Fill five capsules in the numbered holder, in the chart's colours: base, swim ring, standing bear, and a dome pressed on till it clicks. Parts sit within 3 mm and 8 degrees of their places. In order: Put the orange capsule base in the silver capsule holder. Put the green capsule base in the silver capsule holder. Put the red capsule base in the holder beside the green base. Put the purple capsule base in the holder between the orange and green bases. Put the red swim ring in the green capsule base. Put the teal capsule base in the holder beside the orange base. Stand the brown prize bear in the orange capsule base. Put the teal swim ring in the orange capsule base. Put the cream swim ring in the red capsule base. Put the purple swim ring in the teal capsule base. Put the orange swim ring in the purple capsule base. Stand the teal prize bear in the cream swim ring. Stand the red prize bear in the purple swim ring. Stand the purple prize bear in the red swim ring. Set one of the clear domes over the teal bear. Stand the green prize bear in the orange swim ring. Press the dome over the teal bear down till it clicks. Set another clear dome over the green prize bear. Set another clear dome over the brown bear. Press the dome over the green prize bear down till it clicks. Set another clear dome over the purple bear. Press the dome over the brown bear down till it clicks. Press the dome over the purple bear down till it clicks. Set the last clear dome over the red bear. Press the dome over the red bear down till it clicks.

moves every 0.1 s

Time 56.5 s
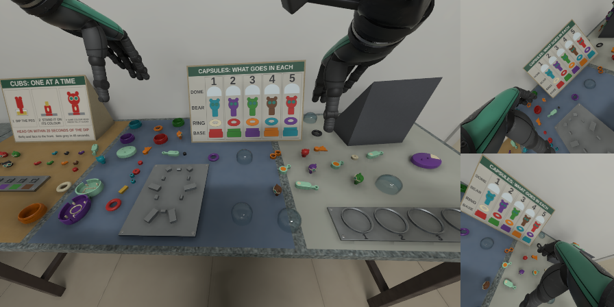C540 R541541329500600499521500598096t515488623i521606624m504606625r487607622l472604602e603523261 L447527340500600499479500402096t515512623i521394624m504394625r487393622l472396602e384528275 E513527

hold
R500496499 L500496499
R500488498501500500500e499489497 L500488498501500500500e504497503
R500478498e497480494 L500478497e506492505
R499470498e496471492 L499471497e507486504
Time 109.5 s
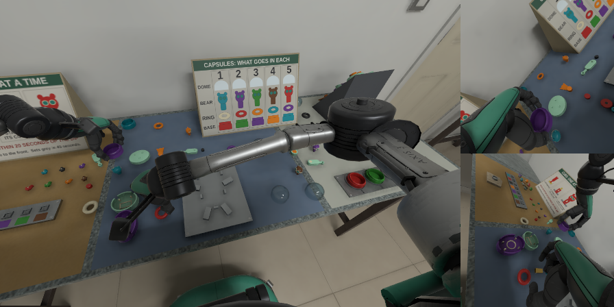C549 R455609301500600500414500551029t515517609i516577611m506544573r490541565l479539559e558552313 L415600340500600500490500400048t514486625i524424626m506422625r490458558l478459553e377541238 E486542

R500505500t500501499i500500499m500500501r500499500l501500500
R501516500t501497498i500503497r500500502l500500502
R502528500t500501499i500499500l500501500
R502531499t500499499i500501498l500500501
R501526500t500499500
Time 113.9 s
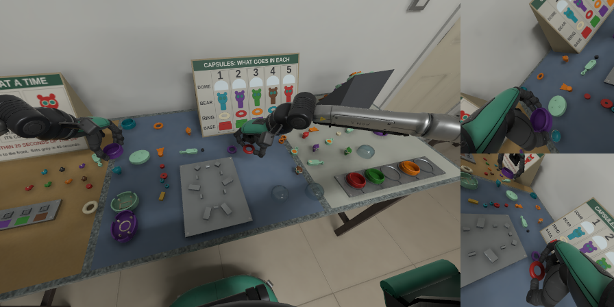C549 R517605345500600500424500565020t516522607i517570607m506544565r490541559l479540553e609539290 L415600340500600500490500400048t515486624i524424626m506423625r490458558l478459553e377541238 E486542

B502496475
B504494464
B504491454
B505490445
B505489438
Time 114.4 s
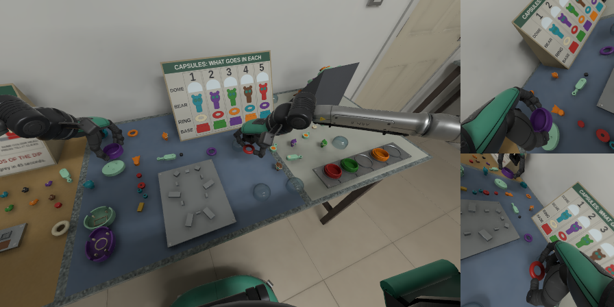C549 R517605345500600500424500565020t516522607i517570607m506544565r490541559l479540553e611539288 L415600340500600500490500400048t515486624i524424626m506423625r490458558l478459553e378541241 E486542

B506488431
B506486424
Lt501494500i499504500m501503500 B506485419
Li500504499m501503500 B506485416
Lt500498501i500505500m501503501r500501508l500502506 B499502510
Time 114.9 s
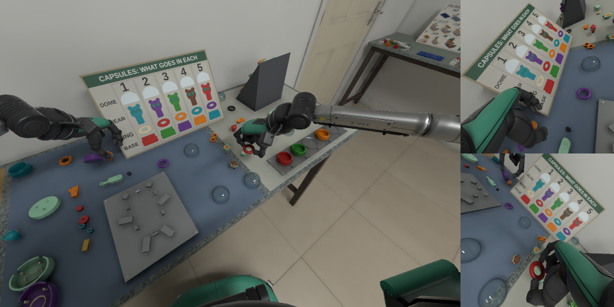C549 R517605345500600500424500565020t516522607i517570607m506544565r490541559l479540553e609539290 L415600340500600500490500400034t515478624i523429625m506428625r490458558l478459553e377541238 E486542

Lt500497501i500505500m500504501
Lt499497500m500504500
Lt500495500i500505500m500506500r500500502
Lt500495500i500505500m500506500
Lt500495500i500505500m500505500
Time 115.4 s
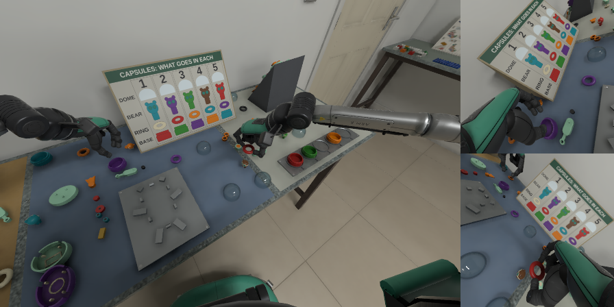C549 R518604345501600500424501565020t516522607i517570607m506544565r490541559l479540553e611539291 L416600340501600501490501400024t515473624i524435625m507433625r490460566l478461559e380541239 E486542

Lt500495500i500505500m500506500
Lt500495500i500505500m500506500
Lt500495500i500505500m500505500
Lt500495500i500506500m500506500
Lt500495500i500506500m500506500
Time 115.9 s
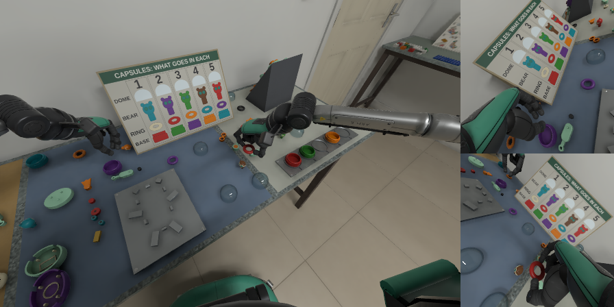C549 R517605345500600500424500565020t516522607i517570607m506544565r490541559l479540553e610539290 L415600340500600500490500400007t515465625i524444626m507443626r490460566l478461559e378541238 E486542

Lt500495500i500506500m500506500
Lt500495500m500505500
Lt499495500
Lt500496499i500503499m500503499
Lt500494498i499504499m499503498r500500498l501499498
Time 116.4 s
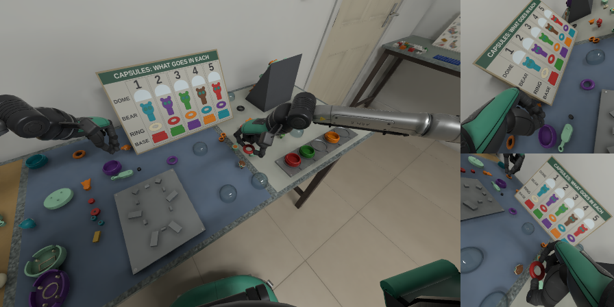C549 R517605345500600500424500565020t516522607i517570607m506544565r490541559l479540553e609539290 L415600340500600500490500400000t515460625i524449626m507449626r490460566l478461559e377541238 E486542

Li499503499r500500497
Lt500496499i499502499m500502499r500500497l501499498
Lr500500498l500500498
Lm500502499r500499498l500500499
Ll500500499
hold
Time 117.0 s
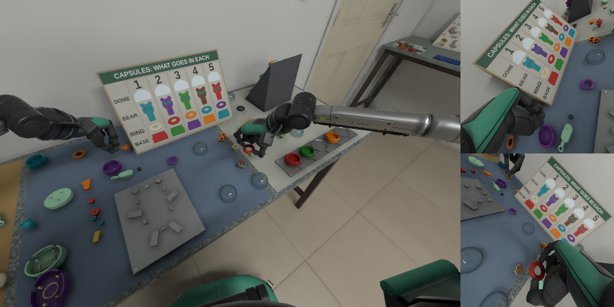C549 R517605345500600500424500565020t516522607i517570607m506544565r490541559l479540553e609539290 L415600340500600500490500400000t515459625i524450625m506450625r490459561l479460556e377541238 E486542

hold
hold
Lr500500499
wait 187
L495502499500503500500t500500499i500498500m500497500
L490505497500506500500t500515501i503483502m501482502r500500502l500500502
L482509495500509500500t500530500i503471501m501471501r500501504
L478511494500512500500t500533500i500469500m500469500r500501505
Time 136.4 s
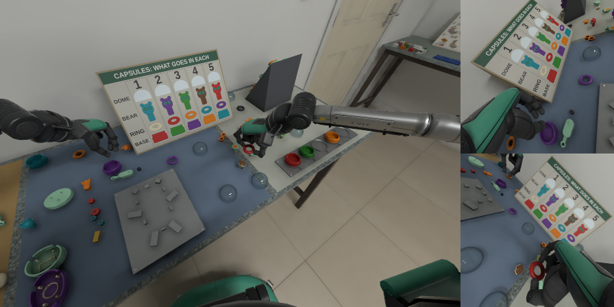C549 R517605345500600500424500565020t516522607i517570607m506544565r490541559l479540553e609539290 L412602339500600500483500401021t515471625i526436627m507435627r490459563l478461557e376541236 E486542

L478510495500511500500i499477498m499478498r500501503l500500502
L484507496500508500500i498488499m499489499
L492504498500504500500
Li499499500
hold
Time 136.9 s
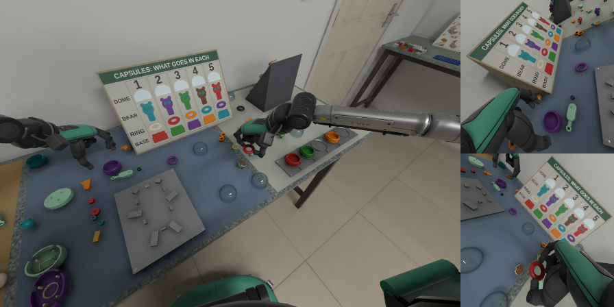C549 R517605345500600500424500565020t516522607i517570607m506544565r490541559l479540553e609539290 L405605337500600500471500404066t515494624i524413626m506413625r490460566l478461559e376542234 E486542

hold
hold
hold
L500499499
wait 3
L502508500
L503517501
L504525502
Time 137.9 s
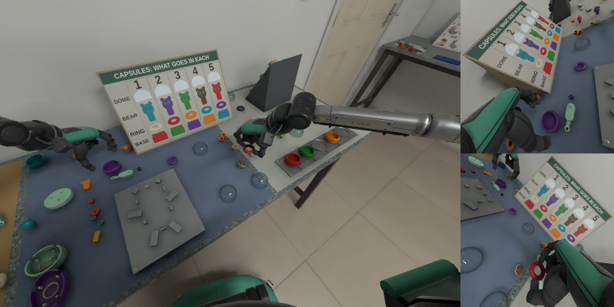C549 R517605345500600500424500565020t516522607i517570607m506544565r490541559l479540553e609539290 L405607337500600500471500404066t515494624i524413626m506413625r490460566l478461559e376543234 E486542

L503527502
L503525501
L501519500
L500510500
hold
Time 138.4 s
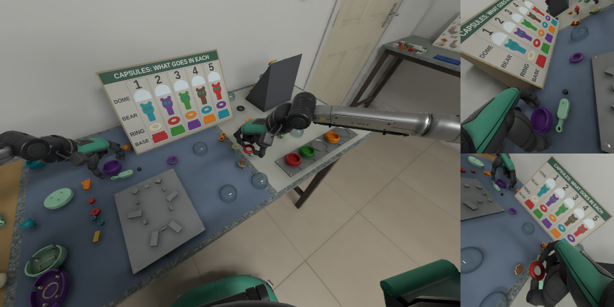C549 R517605345500600500424500565020t516522607i517570607m506544565r490541559l479540553e609539290 L407619338500600500471500404066t515494624i524413626m506413625r490460566l478461559e378547237 E486542

L500500500
hold
Lt500497500i500502500m500503500
Lt500494500i500504500m500505500
Li500504500m500505500
Lt500495500i500504500m500505500
Lt500496500i500505500m500505500
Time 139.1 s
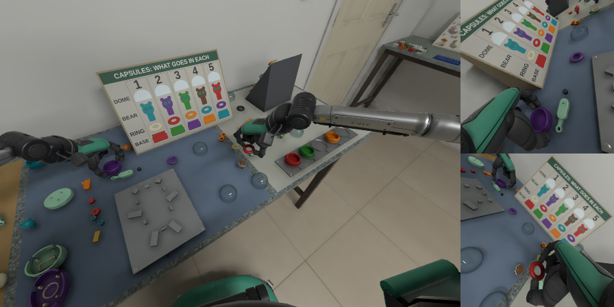C549 R517605345500600500424500565020t516522607i517570607m506544565r490541559l479540553e609539290 L407619338500600500471500404057t515489624i524417626m506418625r490460566l478461559e377547237 E486542

Lt500496500i500505500m500505500
Lt500496500i500505500m500505500
Lt500501500i500505500m500501500
Li500505500
Lt500497500i500501500m500502499
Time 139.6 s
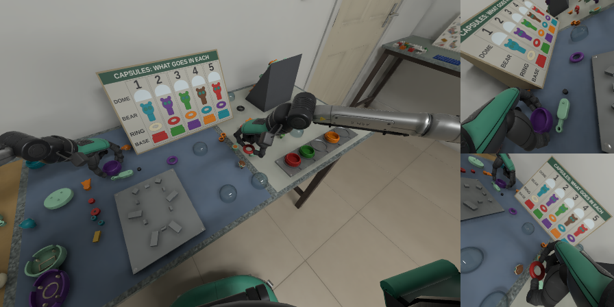C549 R517605345500600500424500565020t516522607i517570607m506544565r490541559l479540553e609539290 L406619338500600500471500404050t515488624i524424626m506422626r490460566l478461559e378547237 E486542

Lt501491499i500501499m500504499r500499498l501500498
Lr500500497
L500498500i500503499l501500497
R499499502 L500491500t500493500m500504499r500500497
R498499503 L501480500r500500497l500500498
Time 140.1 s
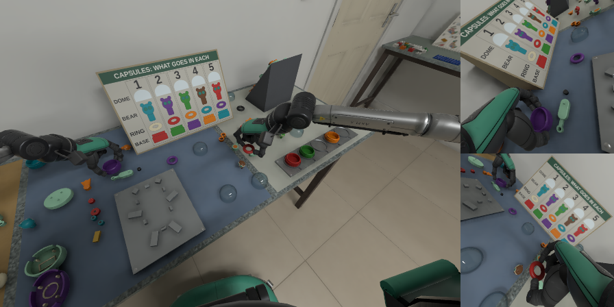C549 R517605346500600500424500565020t516522607i517570607m506544565r490541559l479540553e609539290 L406617338500600500471500404048t516486624i524423625m506423625r491460562l479460556e377546236 E486542

R498499502 L503466501l500500498e497487497
L506457503i499503500r500500497l500499498e497484499
R500499500 L514461508500496500500
L525473513500491500500
L536486520500487500500r499499499l500499499
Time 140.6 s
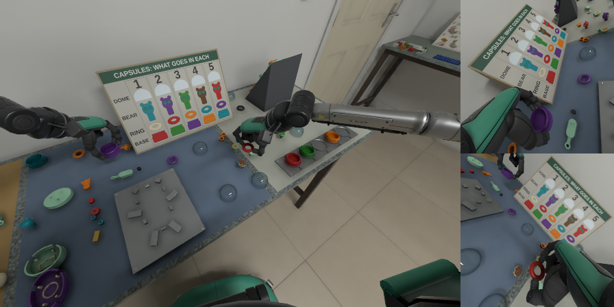C549 R517604346500600500424500565020t516522607i517570607m506544565r490541559l479540553e608539291 L414600342500600500479500402048t515486625i524423625m506423625r491460559l479459554e377541238 E486542

L542495525500485500500
L547499527500484500500
L548499528500484500500
L548500527500484500500e530503544
L547500527500483500500e534502543
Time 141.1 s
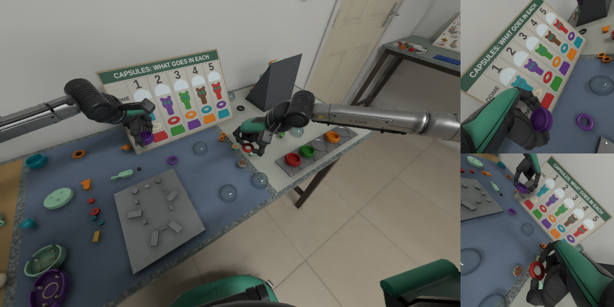C549 R516604346500600500424500565020t516522607i517570607m506544565r490541559l479540553e608539291 L437600356500600500507500400048t515486625i524423625m506423625r490459559l478459553e388543258 E486542

L547499527500483500500e539502542
L547501527500484500500e544504540
L547500527501484500500e548502538
L547500527501484500500
L547500526500484500500
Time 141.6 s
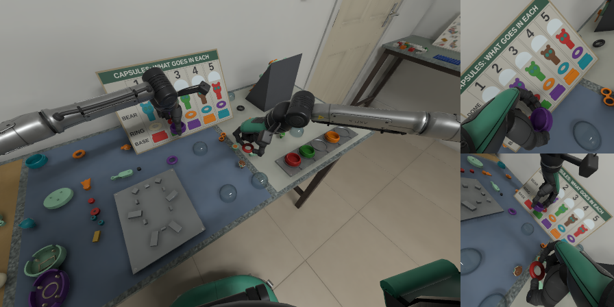C549 R517604346500600500424500565020t516522607i517570607m506544565r490541559l479540553e608539291 L461600369500600500535500406048t515486625i524423625m506423625r490459559l478459553e411544278 E486542

L544499524500485500500
L535500519500488500500
L524500513501492500500t499493499r500499499
L512499507501496500500
hold
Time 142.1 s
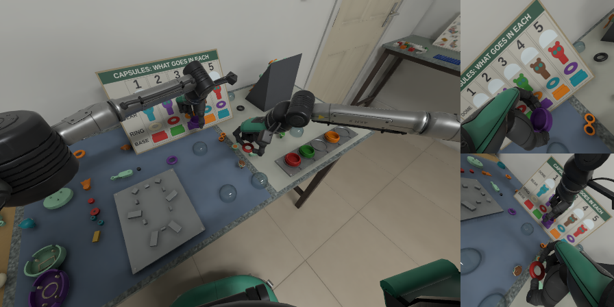C549 R516604346500600500424500565020t516522607i517570607m506544565r490541559l479540553e608539291 L474600377500600500549500413048t515486624i524423625m506423625r490459558l478459553e433545287 E486542

hold
hold
hold
hold
B500499497
B500498488
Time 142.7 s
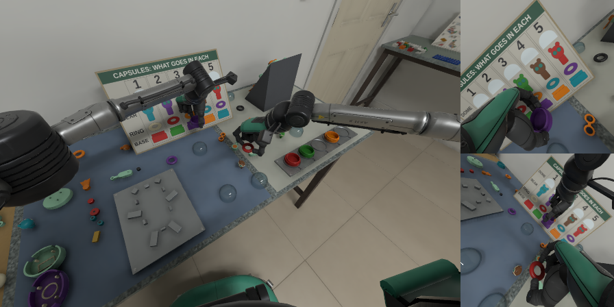C549 R517604346500600500424500565020t516522607i517570607m506544565r490541559l479540553e608539291 L474600377500600500549500413048t515486624i524423625m506423625r490458558l478459553e433545286 E486542

B501496475
B503493461
B504490448
B505489437
B505488429
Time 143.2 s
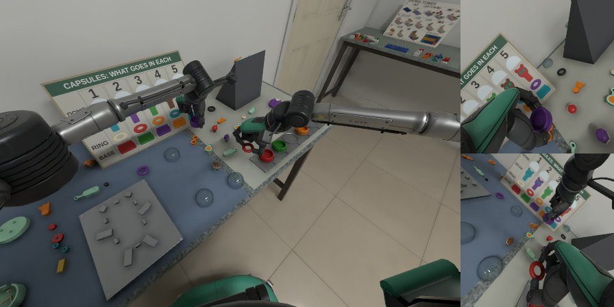C549 R517604346500600500424500565020t516522607i517570607m506544565r490541559l479540553e606539293 L474600377500600500549500413048t515486624i524423625m506423625r490458558l478459553e431545284 E486542

B505487424
B505485421
B505485420
B505486421
B505487426
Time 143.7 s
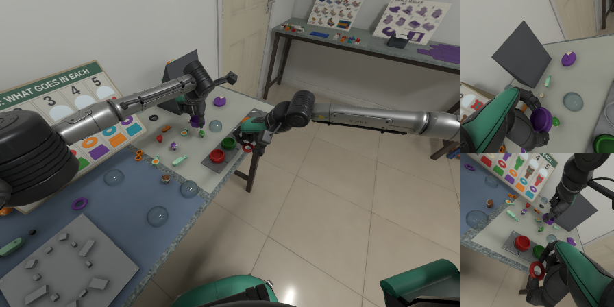C549 R516604346500600500424500565020t516522607i517570607m506544565r490541559l479540553e605539293 L474600377500600500549500413048t515486624i524423625m506423625r490458558l478459553e431545284 E486542

B505488433
B504490443
B503492454
B502495467
B502497481
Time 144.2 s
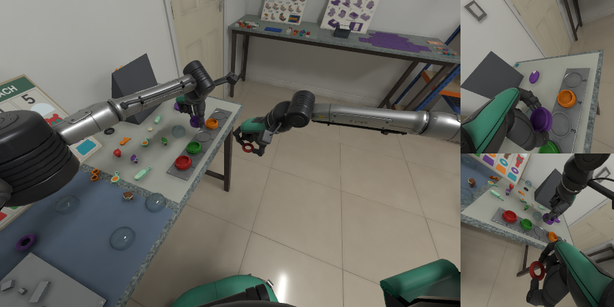C549 R516604346500600500424500565020t516522607i517570607m506544565r490541559l479540553e607539291 L474600377500600500549500413048t515486624i524423625m506423625r490458558l478459553e433545286 E486542

hold
hold
Lt501493499
hold
hold
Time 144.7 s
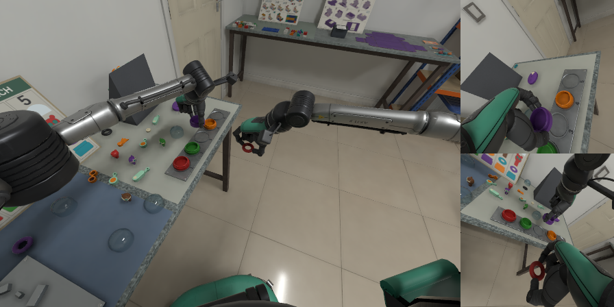C549 R517604346500600500424500565020t516522607i517570607m506544565r490541559l479540553e608539291 L474600377500600500549500413048t515486624i524423625m506423625r490458558l478459553e434545287 E486542

L502509500499500501500
L503519501499500502500
L506530502498500502500
L506533503498500503500
L505528501
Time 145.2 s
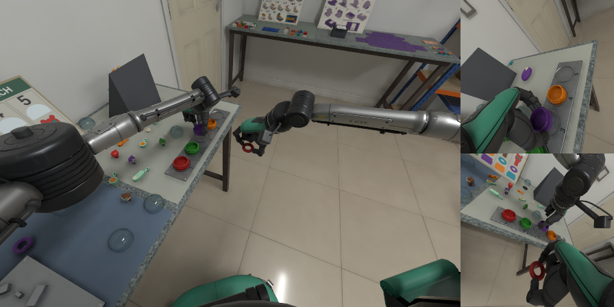C549 R517604346500600500424500565020t516522607i517570607m506544565r490541559l479540553e608539291 L476610378497600497549499413048t515486624i524423625m506423625r490458558l478459553e441549287 E486542

L503518500
L501512500
L500511500500500500500
L500507500
hold
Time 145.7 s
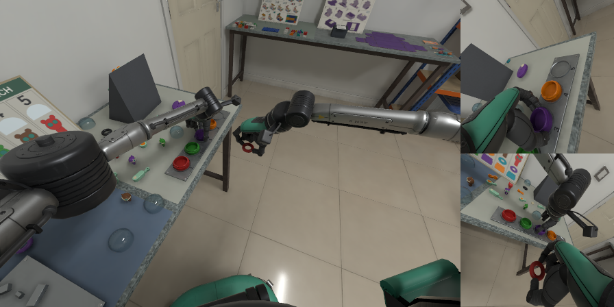C549 R516604346500600500424500565020t516522607i517570607m506544565r490541559l479540553e608539291 L477617378496600497549499413048t515486624i523423625m506423625r490458558l478459553e445552286 E486542

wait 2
Lt500496500i500501500m500502500
Lt500501500i500501500m500501500
Li500499500m500499500
Lt500502500i500498500m500498500
Lt500502500i500497500m500497500
Lt500503500i500497500m500496500
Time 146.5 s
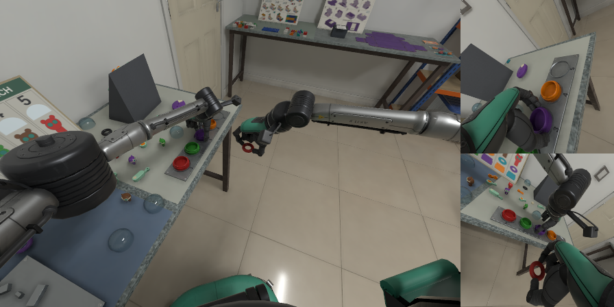C549 R517604346500600500424500565020t516522607i517570607m506544565r490541559l479540553e608539291 L477617378496600497549499413053t514489624i524421625m506421625r490458558l478459553e445552286 E486542

Lt500505500i500493500m500491500r500500502l500501502
L499500500t500504500m500493500l500502503
Li500495500m500496500r500501506l500501502
Lt501500500l500500502
L500494500r500501505l501500502
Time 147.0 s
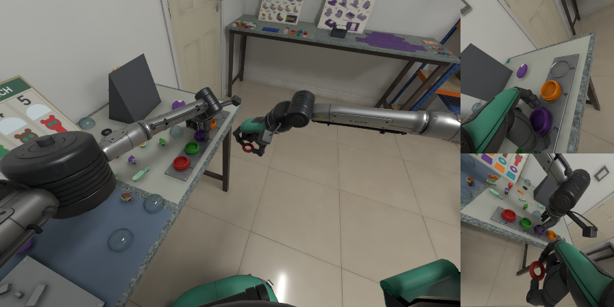C549 R517604346500600500424500565020t516522607i517570607m506544565r490541559l479540553e608539291 L477617378496600497549499413064t515493624i524414625m506414625r490460564l478460556e445552286 E486542

L500484500r500500502
L497471497r500500502l500500502
L491459491l500500502e472481502
R495500501 L482461483500497500500e461482499
R487500503 L472475474500492500500e456489494
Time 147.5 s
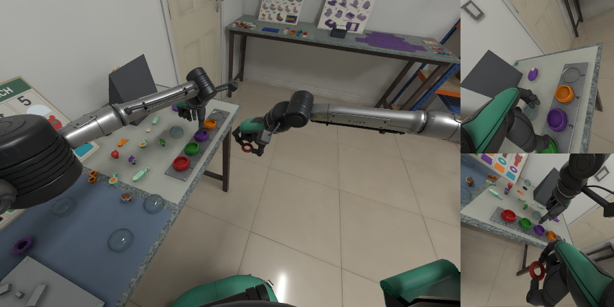C549 R516604346500600500424500565020t516522607i517570607m506544565r490541559l479540553e608539291 L473603375496600498550500414064t515492624i524414625m506414625r490460566l478460559e434546287 E486542

R475500507 L465491466499489500500e453498489
R462498512 L460497462500488500500l501501501e451501484
R453499513 L457500460500489500500e452502480
R449499514 L456501459499489500500e454502476
R449500515 L457501458499489500500e458501474
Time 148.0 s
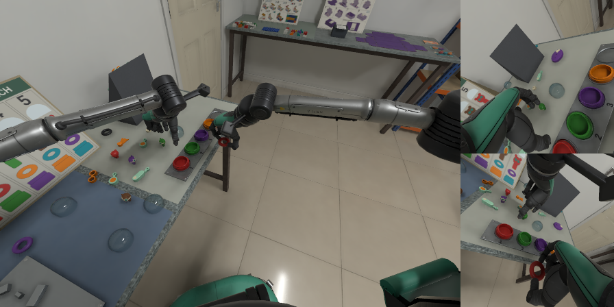C549 R495604352500600499424501565020t516522607i517570607m506544565r490541559l479540553e593541304 L452600354497600498567500426064t515492624i524414625m506414625r490460566l479461560e410546278 E486542

R449501515 L458501458499489500500e460501472
R450503515 L457500459500489500500e462500469
R452507514 L457501459499488500500e464500467
R458508512501501501500 L457500459499488500500e467498465
R469509509 L457501458499489500500e469498463
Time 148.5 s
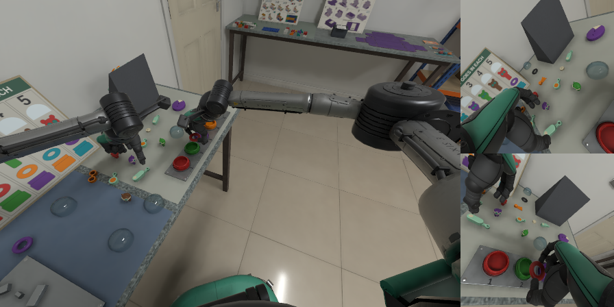C549 R471607359500600499424501565020t516522607i517570607m506544565r490541559l479540553e570544313 L430601333498600498580500440064t515492624i524414625m506414625r490460566l479461560e391546262 E486542

R482506506 L457500458500489500500e471496460
L458501458500489500500e474496458
L458499459500489500500e477494456
R501500499 L458500459499489500500e480493455
L457500459499489500500e483491453
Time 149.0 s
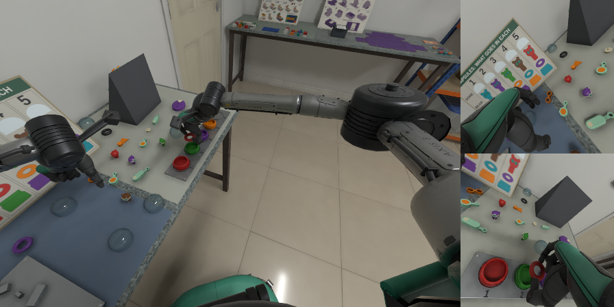C549 R468608360500600500424500566020t516522607i517570607m506544565r490541559l479540553e565545314 L409601313499600498590500456064t515492624i524414625m506414625r490460566l479461560e378543239 E486542

L457500460500489500500
L458500460500489500500
L458500459500489501500
L458499459500489501500
L458499459500489500500
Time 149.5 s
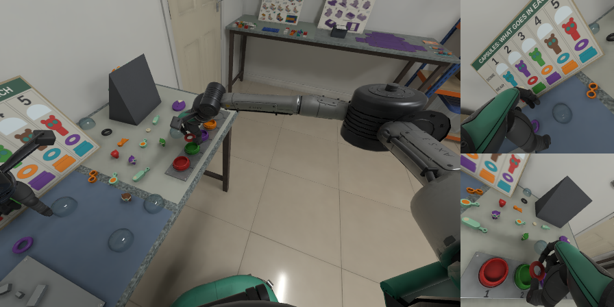C549 R468608360500600500424500566020t516522607i517570607m506544565r490541559l479540553e565545314 L387601292499600498597501475064t515492624i524414625m506414625r490460566l479461560e373538214 E486542

L458500460500489500500
L458500460500489500500
L458500459500489500500
L458499459500489500500e513489459
L458499459500489500500
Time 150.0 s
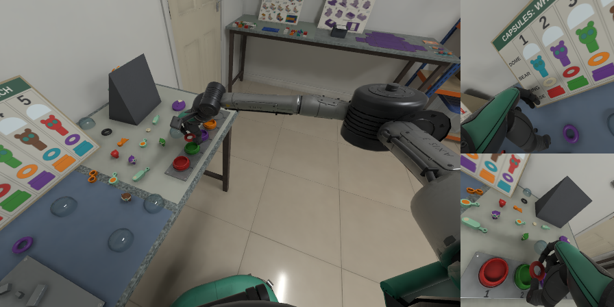C549 R468608360500600500424500566020t516522607i517570607m506544565r490541559l479540553e565545314 L366601272500600498600500494064t515492624i524414625m506414625r490460566l479461560e377530190 E486542

L459499460501489500500
L458499459500489501500
L458500459500489500500
L458500460500489500500
L458499460501489500500
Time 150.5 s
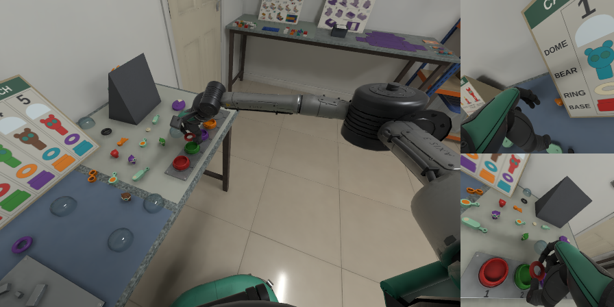C549 R468608360500600500424500566020t516522607i517570607m506544565r490541559l479540553e565545314 L344600251500600499599500513064t515492624i524414625m506414625r490460566l479461560e385524176 E486542

L458499460500489501500e511497484
L458499459500489501500e509499487
L459500460500489500500e507499490
L459500459501489500500e505500494
L459499461501489500500
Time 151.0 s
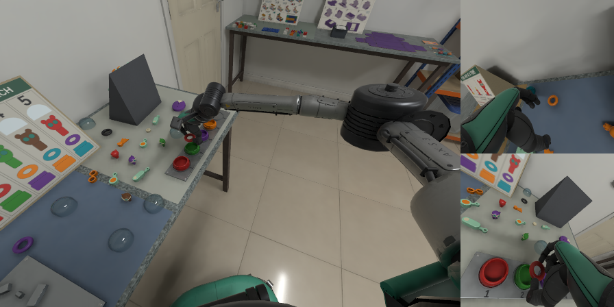C549 R468609360500600500424500566020t516522607i517570607m506544565r490541559l479540553e565545314 L323601231500600500595499532064t515492624i524414625m506414625r490460566l479461560e390524170 E486542

L460499463500488501500
L458499465500489501500
L454500468500490501500
L451502472500490500500
L450506476500490500500
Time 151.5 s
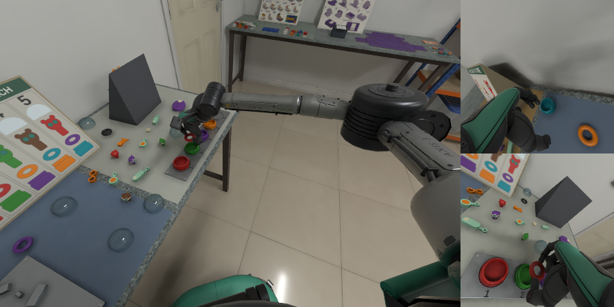C549 R468608360500600500424500566020t516522607i517570607m506544565r490541559l479540553e565545314 L300601214501600501587499549064t515492624i524414625m506414625r490460566l479461560e386525174 E486542

L456509481500491501500
L467510486500494501500
L481507491499496501500
L492503496
hold
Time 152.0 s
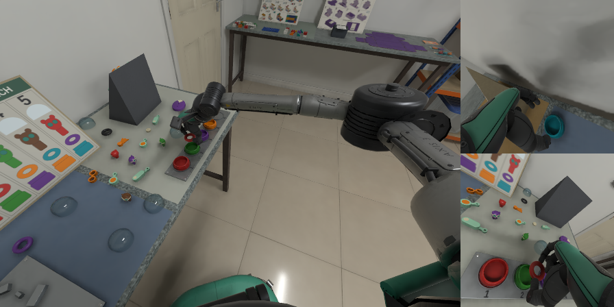C549 R468608360500600500424500566020t516522607i517570607m506544565r490541559l479540553e565545314 L288605209500600500583500556064t515492624i524414625m506414625r490460566l479461560e381529183 E486542

hold
hold
hold
L500500501
L500500502
hold
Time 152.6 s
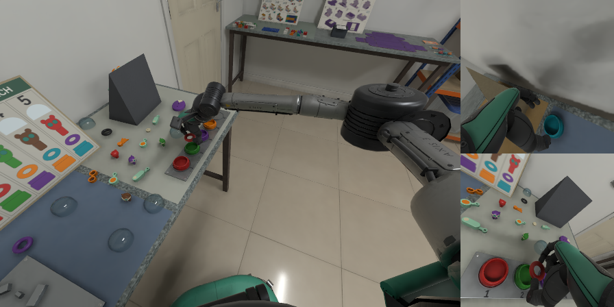C549 R468608360500600500424500566020t516522607i517570607m506544565r490541559l479540553e565545314 L288605209500600500583500556064t515492624i524414625m506414625r490460566l479461560e380529184 E486542

hold
hold
R500507500 L501509501t500501500i500499500m501499500
R500515499 L502518502
R501519499 L503525502
